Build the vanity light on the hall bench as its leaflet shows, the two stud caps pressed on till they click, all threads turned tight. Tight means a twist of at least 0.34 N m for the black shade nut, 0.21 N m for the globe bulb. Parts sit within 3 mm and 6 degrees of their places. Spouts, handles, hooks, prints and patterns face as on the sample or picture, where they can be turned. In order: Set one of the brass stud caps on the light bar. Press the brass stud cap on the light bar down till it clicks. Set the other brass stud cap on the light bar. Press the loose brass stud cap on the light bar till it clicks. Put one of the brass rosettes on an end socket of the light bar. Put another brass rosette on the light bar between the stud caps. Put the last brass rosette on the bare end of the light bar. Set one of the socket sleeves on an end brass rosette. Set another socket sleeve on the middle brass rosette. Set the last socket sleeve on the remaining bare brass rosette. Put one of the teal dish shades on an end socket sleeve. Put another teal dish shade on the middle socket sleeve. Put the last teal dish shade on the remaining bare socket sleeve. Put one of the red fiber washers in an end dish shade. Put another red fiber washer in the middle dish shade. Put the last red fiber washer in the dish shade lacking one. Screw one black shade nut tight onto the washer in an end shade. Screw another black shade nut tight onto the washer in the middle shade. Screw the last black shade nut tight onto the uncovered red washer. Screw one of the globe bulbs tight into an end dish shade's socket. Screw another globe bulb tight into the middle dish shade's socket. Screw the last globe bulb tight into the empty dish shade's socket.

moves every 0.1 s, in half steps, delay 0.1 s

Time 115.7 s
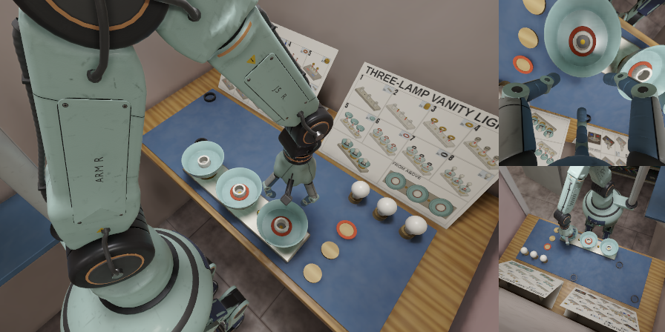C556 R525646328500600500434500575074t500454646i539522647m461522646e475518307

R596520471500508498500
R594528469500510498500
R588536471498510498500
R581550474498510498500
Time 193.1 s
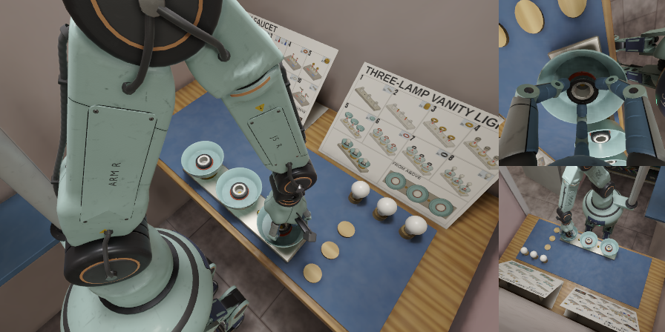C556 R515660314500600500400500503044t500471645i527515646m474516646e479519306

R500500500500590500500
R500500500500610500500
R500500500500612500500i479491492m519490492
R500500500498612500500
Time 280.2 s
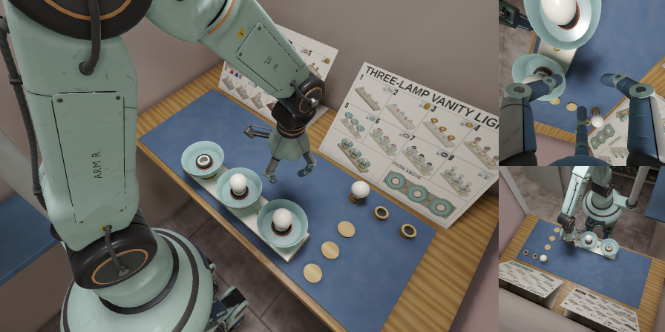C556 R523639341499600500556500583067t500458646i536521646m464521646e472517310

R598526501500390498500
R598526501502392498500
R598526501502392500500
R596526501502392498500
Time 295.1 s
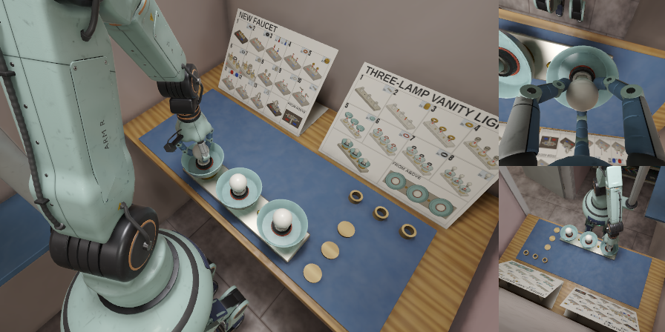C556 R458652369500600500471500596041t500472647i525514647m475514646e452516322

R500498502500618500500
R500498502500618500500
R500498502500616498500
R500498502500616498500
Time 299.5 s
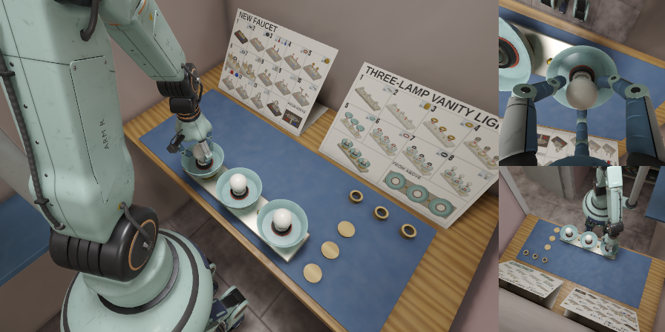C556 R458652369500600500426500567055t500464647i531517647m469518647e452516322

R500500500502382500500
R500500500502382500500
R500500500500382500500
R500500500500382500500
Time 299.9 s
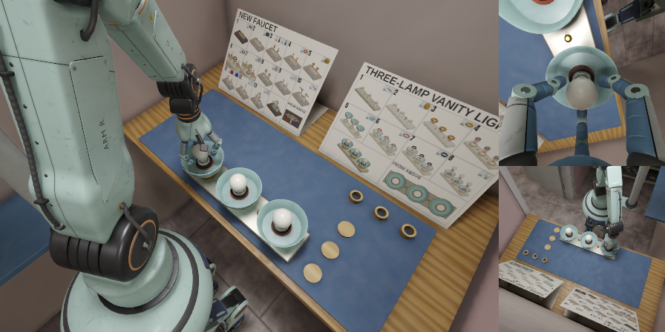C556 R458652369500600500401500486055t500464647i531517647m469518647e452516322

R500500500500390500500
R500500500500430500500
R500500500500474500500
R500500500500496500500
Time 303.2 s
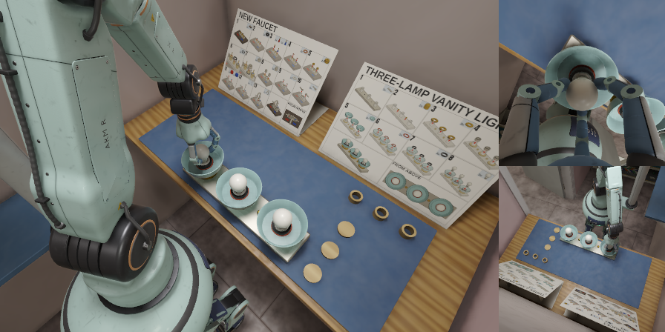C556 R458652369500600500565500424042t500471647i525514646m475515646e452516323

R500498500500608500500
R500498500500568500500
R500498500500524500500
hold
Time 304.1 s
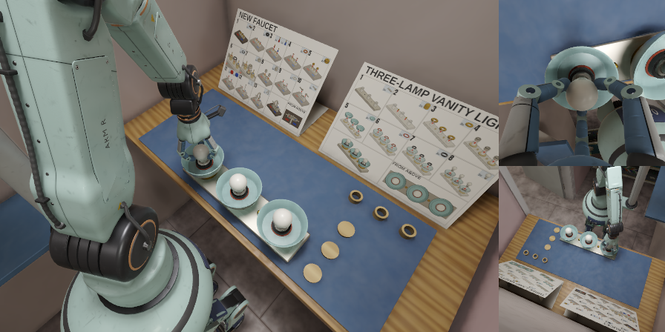C556 R458652369500600500509500400042t500471647i525515647m474515647e452516323

R500498500500446500500t500497500i503501500m497502500
R500498500500404500500t500495500i504502500m496503500
R500498500500386500500t500495500i505502500m496503500
R500500500500382502500
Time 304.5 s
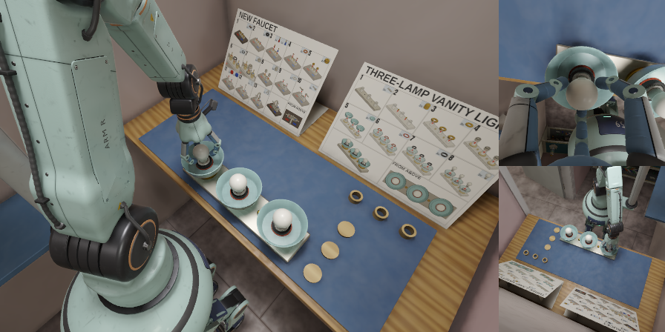C556 R458652369501600500563500422052t500466647i529517647m470517647e452516323

R500500500500382502500i502501500m499501500
R500500500500382500500
R500500498500382500500
R500500500500382502500
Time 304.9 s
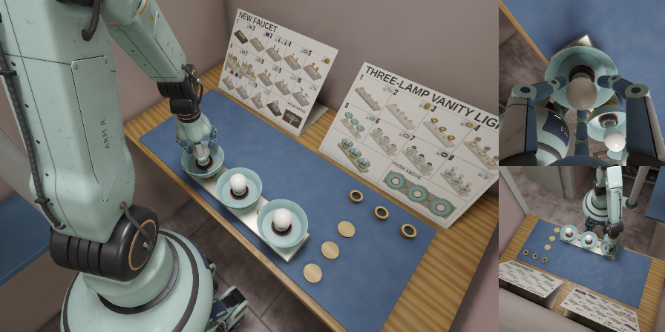C556 R458652369501600500600499499055t500464647i531518647m469518647e452516323

R500500500500382502500
R500500500500380500500
R500500500500382500500
R500500500500384502500
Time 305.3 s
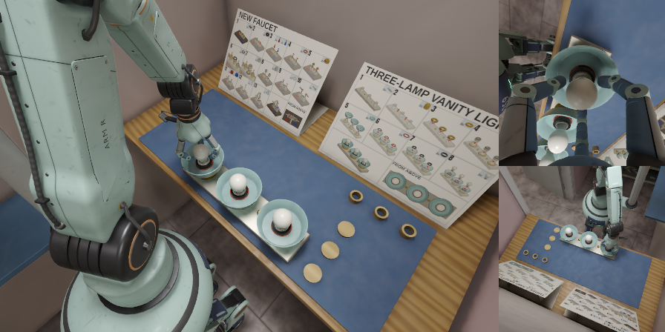C556 R458652369500600500564500577055t500464647i531518647m469518647e452516323

R500500500500382502500
R500500500500382500500
R500500500500382500500
R500500500500380500500
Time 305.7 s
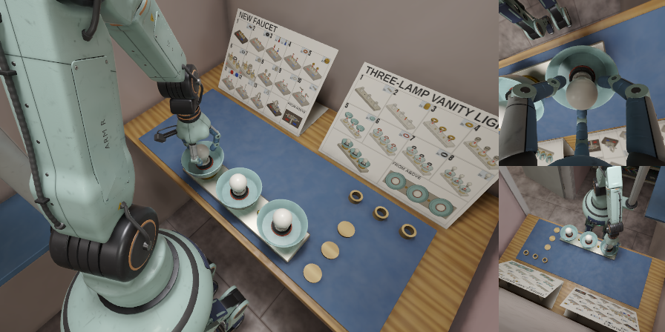C556 R458652369500600500482500598055t500464647i531518647m469518647e452516323

R500500500500380502500
R500500500500384502500
R500500500500382500500
R500500500500382500500
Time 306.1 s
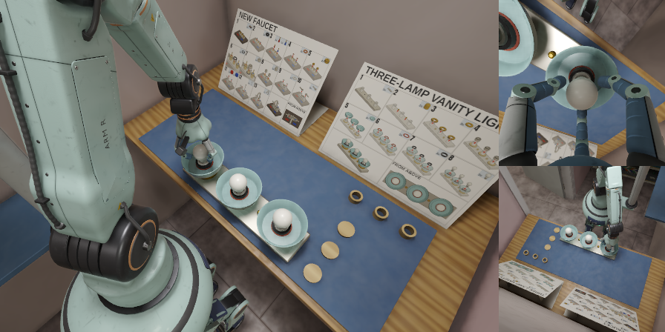C556 R458652369500600500412500548055t500464647i531518647m469518647e452516323

R500500500500382500500
R500500500500382500500
R500500500500380502500
R500500500500390502500
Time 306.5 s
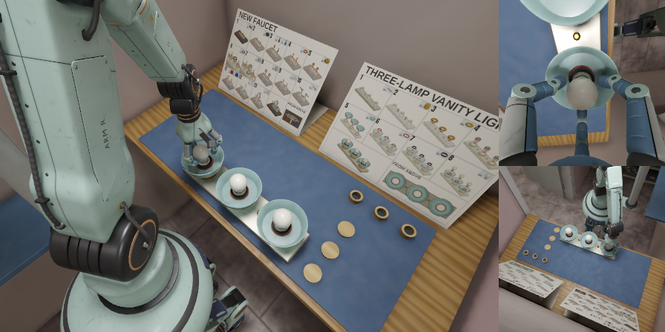C556 R458652369500600500407500463055t500464647i531518647m469518647e452516323

R500500500502430500500
hold
R500500500500496500500
hold
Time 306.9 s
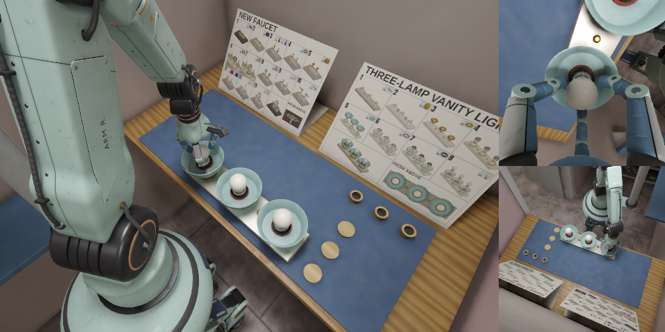C556 R458652369500600500423500436055t500464647i531518647m469518647e452516323

hold
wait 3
R500502500
hold
hold
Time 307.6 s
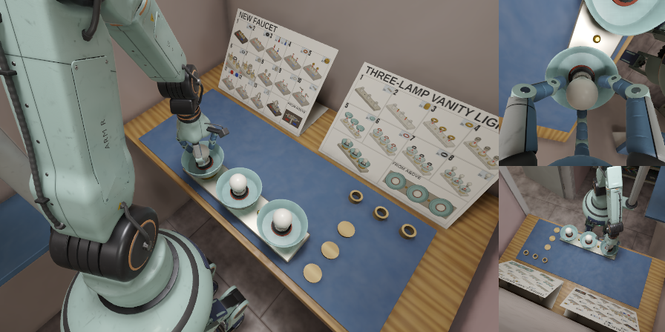C556 R458652369500600500423500436055t500464647i531518647m469518647e452516323

hold
R500500500500502500500t500506500i495497500m505497500
R500500500500506500500
R500500500500512500500t500506500m505497500
R500500500500522500500t500501500m502499500
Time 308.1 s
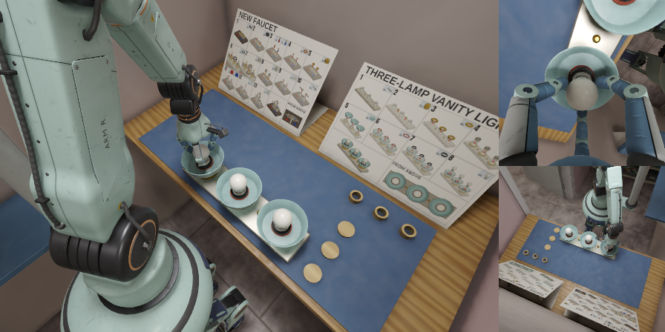C556 R458652369500600500421500439046t500469647i527516647m473516647e452516323

R500500500500558500500t500510496i488493495m512493495
R500500500500594500500t500518493i478488490m522487490
R500500500500614500500t500521491i474486487m524485487
R500498500500618498500t500519492i476487488m522486488
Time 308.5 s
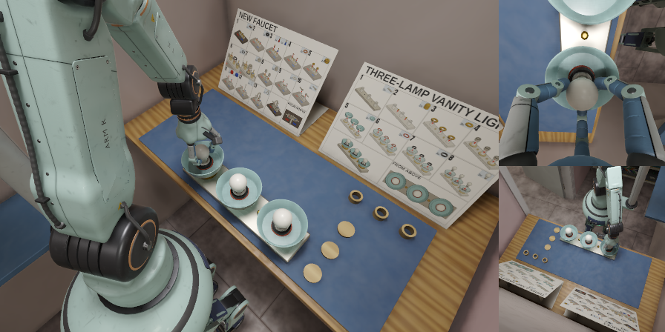C556 R458653369500600500401500485041t500472646i525514646m476514646e452516323

R500498500498618498500t500518493i477488489m521487489
R500498500500618500500t500517493i478488490m520488490
R500498500500618500500i479489490
R500498500500616500500t500516494m519489491
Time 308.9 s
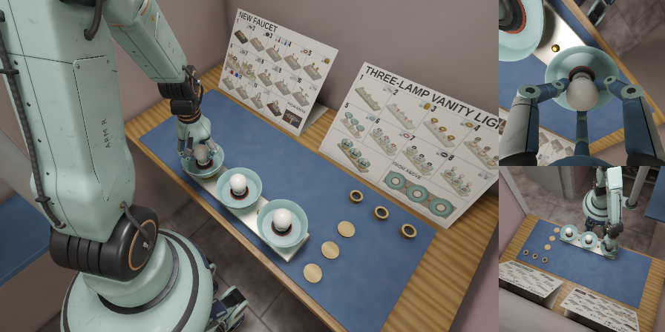C556 R458653369500600500426500567041t500472646i525514646m476514646e452516323

R500498500500616500500
R500498500500618500500
R500498500500618500500
R500498500498618498500i480489491
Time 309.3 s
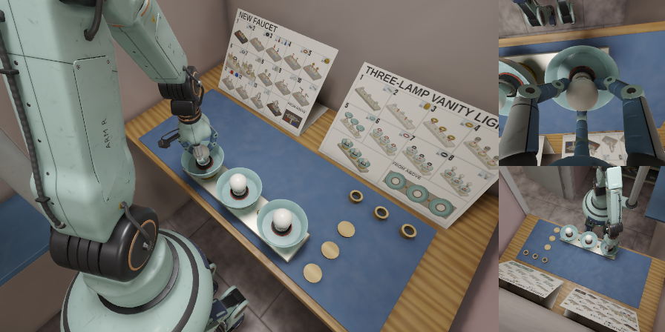C556 R458653369500600500503500600041t500472646i525514646m476514646e452516323

R500498500498616498500
R500498502500618500500m518489491
R500498502502616500500
R500498500500612500500
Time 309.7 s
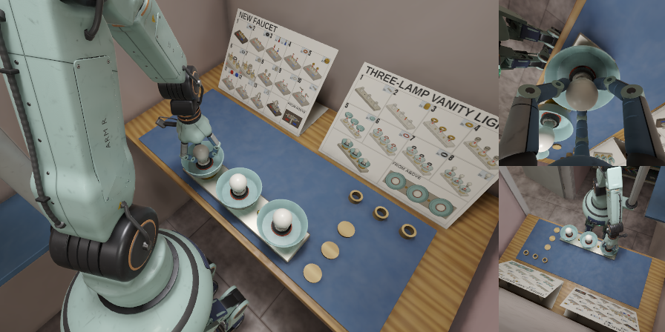C556 R458653369500600500579500562041t500471646i525514646m476514646e452517324

R500498500500594500500
R500498502500570500500
R500496502500560498500
R500496502498560500500
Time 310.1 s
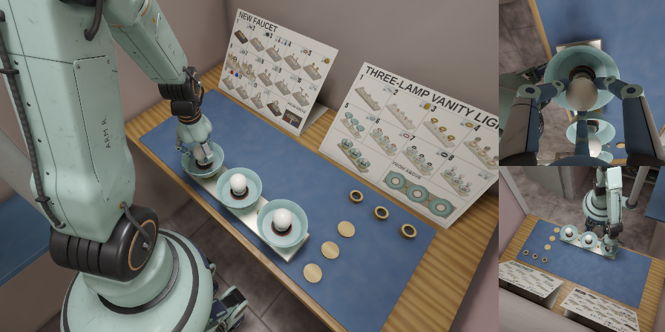C556 R458653369500600500600500503041t500471646i526513646m476515646e452517324

R500498502500560500500t500516494i479492491m517487492
R502498502500556500500
R500496502500542500500t500515494i479494491m515485492
R500500500500490500500i478496492m514483492
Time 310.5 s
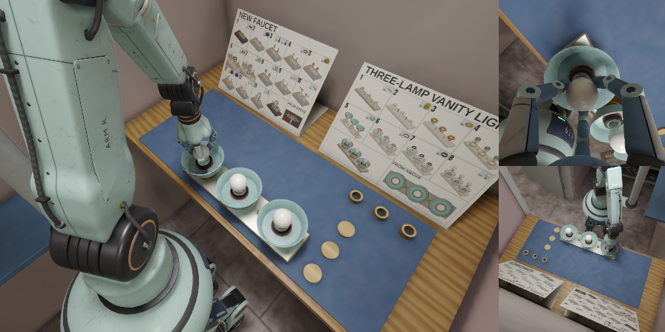C556 R458653369500600500593500463041t500472646i527510646m478518646e452517324

Ri476499492m512480492
hold
hold
hold
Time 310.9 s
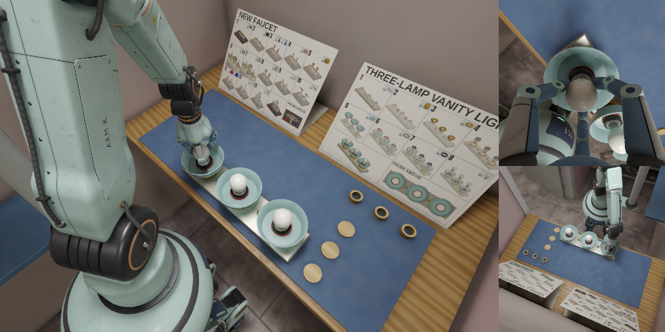C556 R458653369500600500596500471040t500472646i525512646m476516646e452517324

R500500498500504500500i480497492m515482491
R498500498500508500500
R498498498500510500500i479498492
R500498498500510500500
Ri478499492m514480491
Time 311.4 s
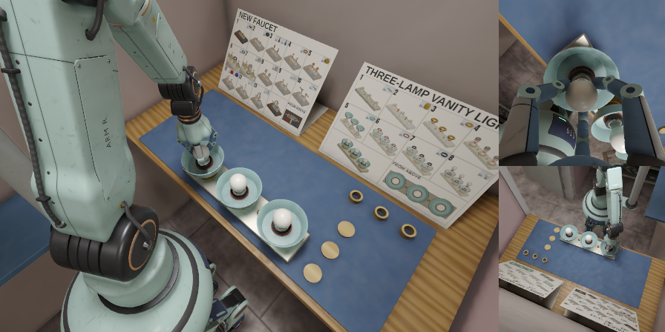C556 R458653369500600500594500467040t500472646i525511646m476517646e452517324

hold
Ri477501492m513478491
hold
Rt500511496i484497495m513486494
Rt500504499i494500499m504494499
R500494498t500499500i501501500m499500500
R500482498t500497500i502502500m497501500
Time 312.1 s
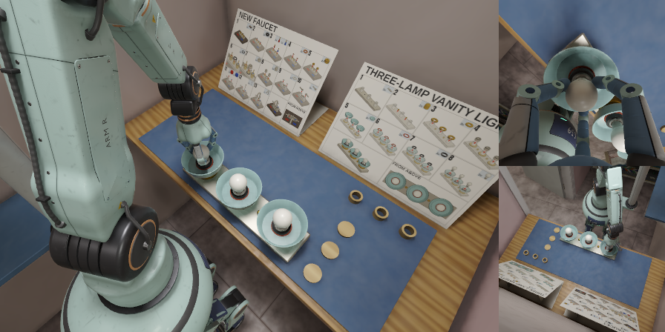C556 R458653369500600500594500466042t500471646i527511646m476517647e452516323

R500466500t500496500i503503500m495502500
R500448500t500484499i513510499m484507499
R500440500t500478500i518514500m480509500
R500438500t500483500i515511500m484507500
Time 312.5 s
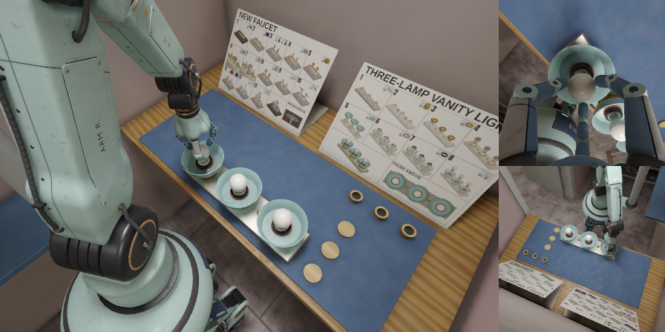C556 R458645369500600500594500465063t500460647i535517646m466522647e450513315

R500440500
R500448502m497501500
R500460502i501501500
R500478500i500501500
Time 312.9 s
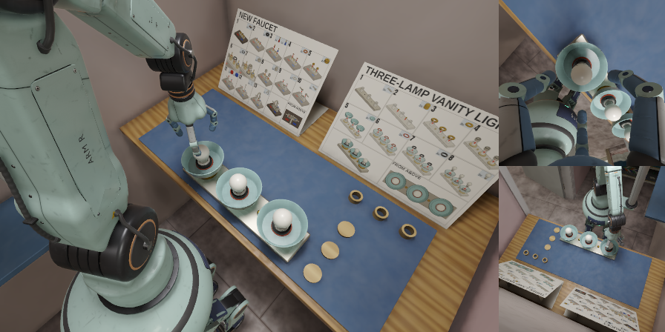C556 R458633369500600500594500465089t500447647i546525646m455527647e448510306

R500492500
hold
hold
hold
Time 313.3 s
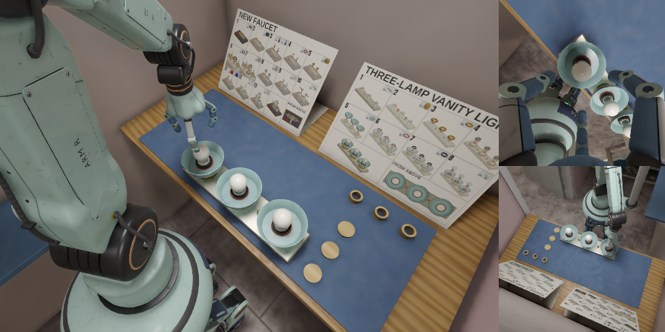C556 R458631369500600500594500465089t500447647i546526646m455527647e448510305

hold
hold
hold
hold
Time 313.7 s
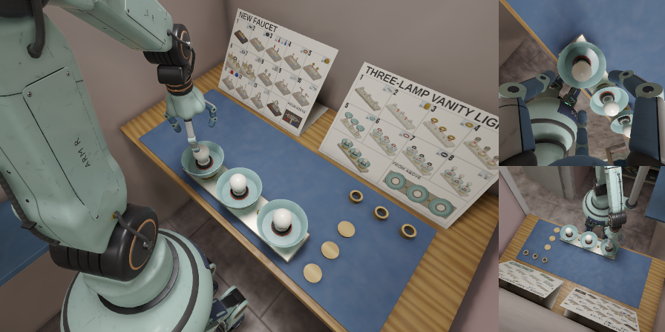C556 R458631369500600500594500465089t500447647i546526646m455527647e448510305

hold
hold
hold
hold
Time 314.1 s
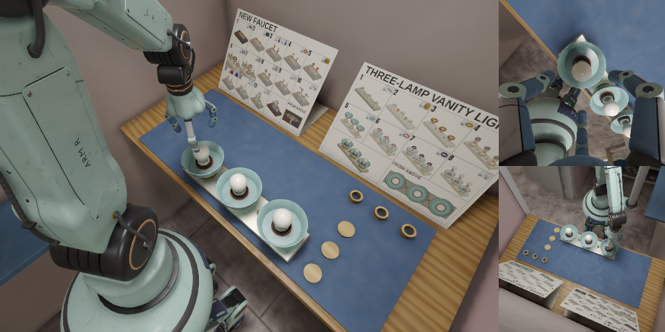C556 R458631369500600500594500465089t500447647i546526646m455527647e448510305

done
